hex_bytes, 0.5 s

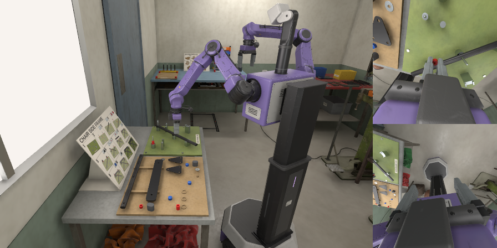R 388 238 1455, 0 100 0, 88 0 47, 94. L -56 591 1194, -1 100 -1, -17 1 99, 13. Base. Camera 702, 0 41 91, 100 -1 0

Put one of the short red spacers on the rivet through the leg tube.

800800800800800800000822B027A37F97F7801FFF800800800
